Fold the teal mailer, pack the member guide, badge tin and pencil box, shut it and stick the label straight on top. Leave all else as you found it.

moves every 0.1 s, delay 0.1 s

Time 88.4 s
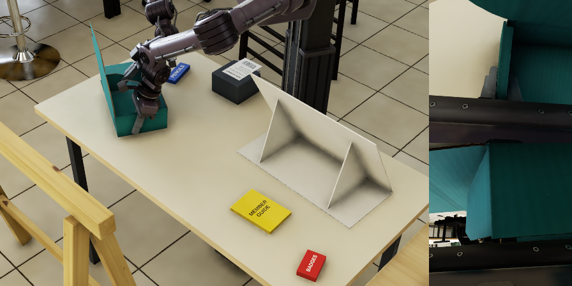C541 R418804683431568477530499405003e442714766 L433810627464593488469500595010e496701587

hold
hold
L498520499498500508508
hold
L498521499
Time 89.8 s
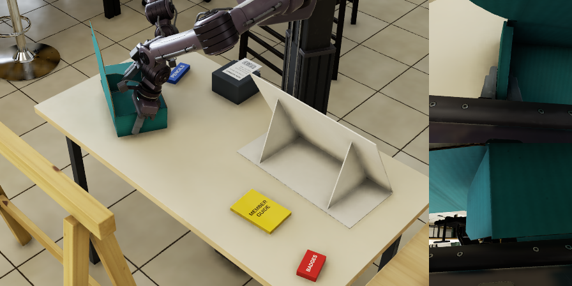C541 R418804683431569478530499405003e443715766 L433810627464593488469500595010e496701587

R501499500 L499507500499500504500
R503493501 L499504501499500503500
R509486503e501498506 L499502501499500503500
R516477506e504502512
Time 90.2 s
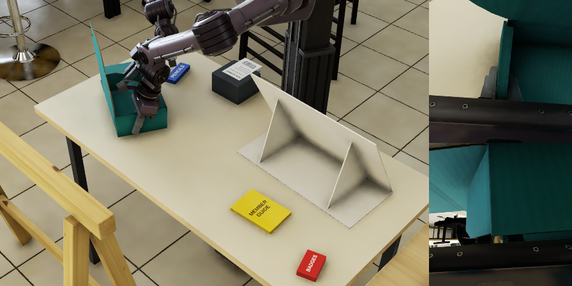C541 R419802683431569477530499405016e443714768 L433810627466593489469500595010e496701587

R519470508500500499540e508509519
R512473514501500495540
R498479521503500489531
R481488531505499481500
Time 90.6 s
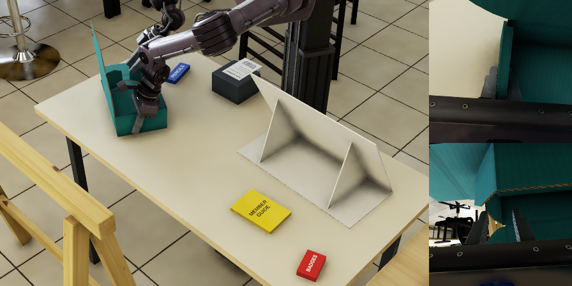C541 R425790688436573478531498405051e448718778 L433810627465593489469500595009e496701587

R469497538507499474500
R467507539507499472500e503481513
R472516536507499472500
R480529532506499473500 L499502500
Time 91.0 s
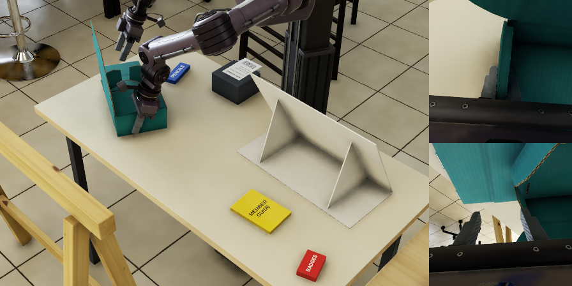C541 R412791704468594485531496405061e449711785 L433810627465593489469500595009e496701587

R487538527505499476500
R493535521504499482500
R496524514503499488500
R499512507
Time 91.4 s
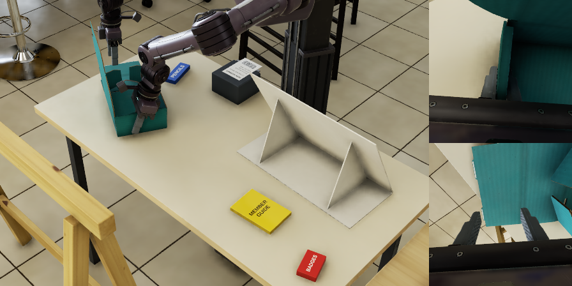C541 R407805715500600491531492405061e447714778 L433810627466593489469500595009e496701587

hold
hold
R500500500500500500500
hold
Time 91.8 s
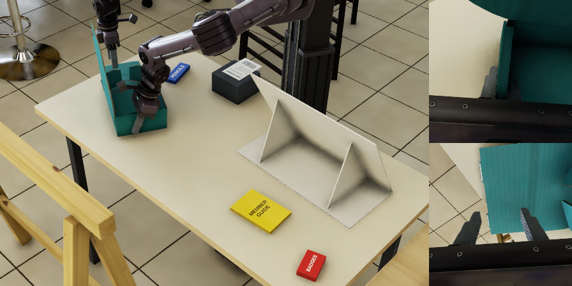C541 R407807716503600492531492405061e447715778 L433810627465593489469500595009e496701587

hold
hold
hold
R502499500
hold
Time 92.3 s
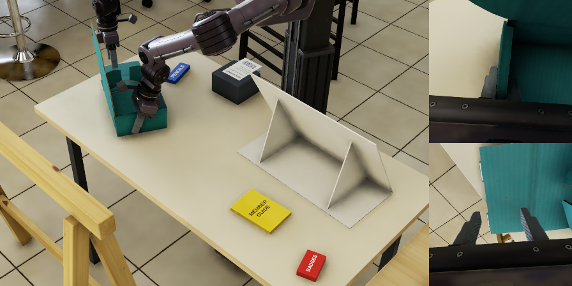C541 R406807716503600492531492405061e446715778 L433810627465593489469500595009e496701587

hold
R501499500
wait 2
R504502501 L499502500499499503490
R507505501
R512510501501501500500
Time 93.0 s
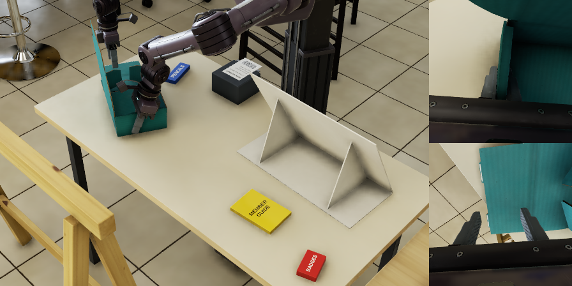C541 R408807716503600492531492405061e447715778 L433810627465593489469500595009e496701587

R515512502
R513510501500501500500
R509507500
R505504498
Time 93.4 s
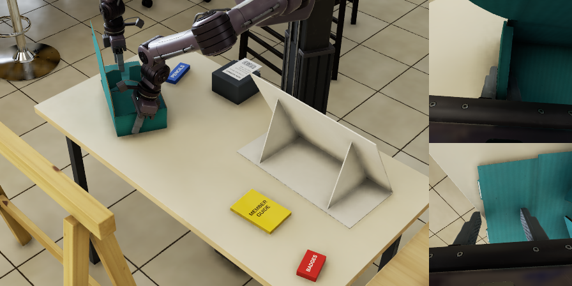C541 R412811717503600493530492405061e448717780 L433810627465593489469500595009e496701587

R504502495499500500500
R505501492
R506501490
R505498492504500501500
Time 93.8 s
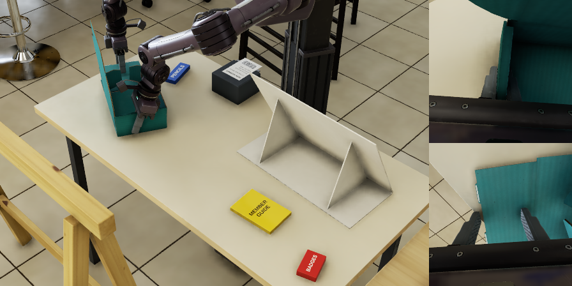C541 R413812716502600493530493405062e448717780 L433810627465593489469500595009e496701587

R504494493511500503500e488494475
R504488490519500505500e481484456
R505483488522500507500e479477441
R505479483516500506500e486477451 L499502501
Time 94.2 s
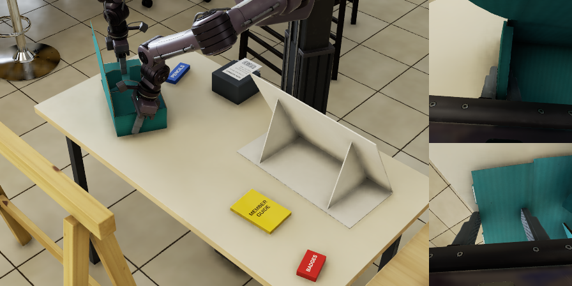C541 R414810715497599511529512405063e443714769 L433810627466593489470500595009e496701587

R506478480e492481466
R507482480497500499500e496481486
R507486484491499497500e499484503 Le496502503
R503488496486499495500e503491528
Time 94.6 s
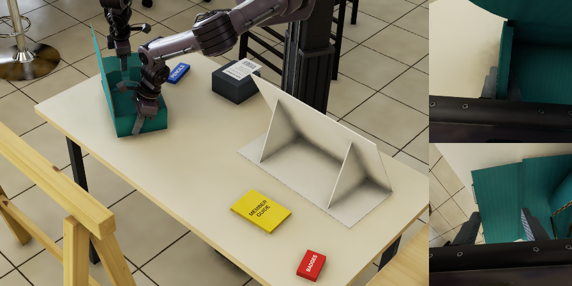C541 R416800709492597525528526408063e439703756 L433810626466593489469500595009e496701587

R498492509481500494500e509497549
R494507523479500493500e516504559
R492523529478500493500e520513554
R494528522482500495500e517514537
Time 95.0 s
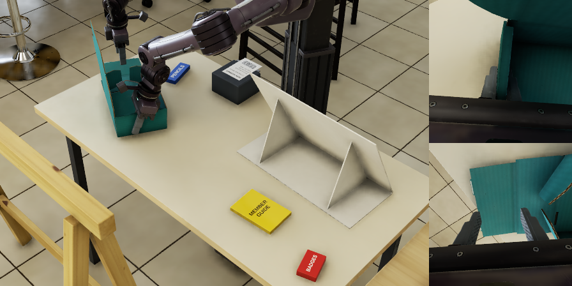C541 R415799712500600502530502404061e443702773 L433810626465593489469500595009e496701587

R496522511488500497500
R500515502494500498500
R501509497496500499500
R503504494497500499500
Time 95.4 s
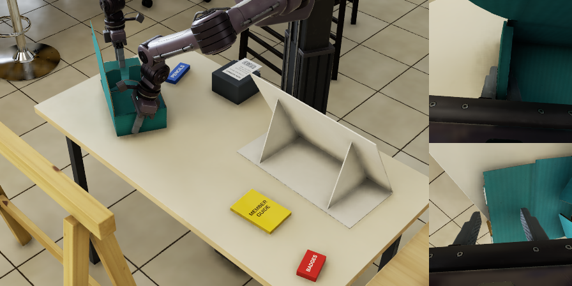C541 R413810718506598482529481406061e448708784 L433810627465593489469500595009e495701587

R504500492497500499500
R504495490492500498500
R505492488485500496500
R504488492478501493500
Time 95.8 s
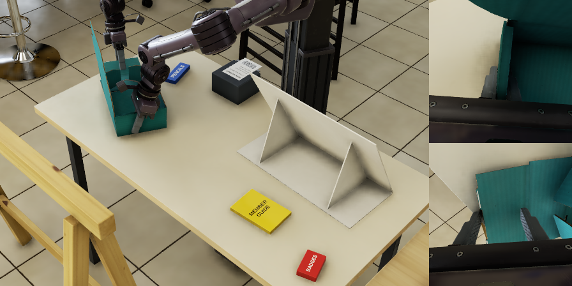C541 R414809715509596472528471409061e450709788 L433810627465593489469500595009e495701587

R503484494472500491460
R502484494471500491460
R500487495475500492460
R497492495485500495500
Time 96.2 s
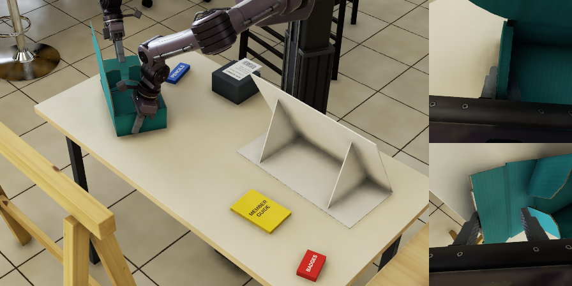C541 R414803713519576438522435428061e456713795 L433810627465593488469500595009e496701587

R495497495493500498500
R495499495497500500460
R495500496499500500461
R496500496
